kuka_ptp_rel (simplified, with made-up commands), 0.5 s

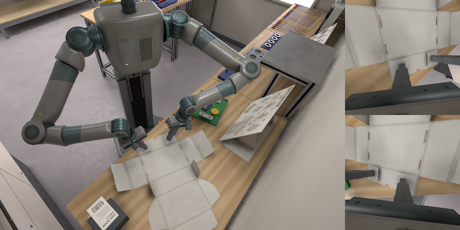R joints 48 43 -72 124 -115 75 -107, 446 -101 23, 0 37 -93, 1 -93 -37, 0. L joints 76 35 -107 123 -116 54 -86, 445 43 22, 0 -36 -93, 1 -93 36, 0. Torso joints 796. Base. Camera 943 -199 954, -54 28 -79, 40 91 4

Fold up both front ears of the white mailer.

R: PTP_REL {A1 5.05, A2 4.98, A3 1.10, A4 4.40, A5 4.64, A6 6.88, A7 0.74}
R: GRIP(1.3)
L: PTP_REL {A1 7.23, A2 4.42, A3 -1.06, A4 4.94, A5 6.39, A6 6.14, A7 -1.51}
L: GRIP(0.7)
SET_torso({t1 1.0})
